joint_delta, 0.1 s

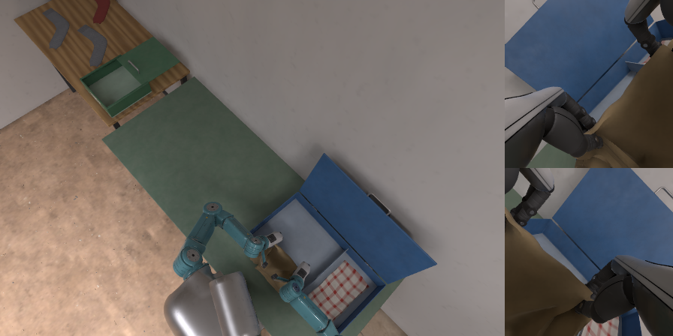R joints 70 32 -75 134 30 -101 80, 426 -78 216, 12 1 -99, 99 11 12, 4, tips 16 34 125, 22 52 126, 4 54 125. L joints 56 31 -60 135 23 -105 67, 426 95 216, 12 -1 -99, -99 10 -13, 2, tips 15 -31 125, 22 -48 125, 2 -48 126. Torso joints 341. Base. Camera 74 -39 1827, 29 28 -91, 76 -65 4

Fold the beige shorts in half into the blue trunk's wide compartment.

R485504491459481545483496t503534485i497475488m500492496 L487507494458487549485498t504464485i497521489m504512493 B500500500
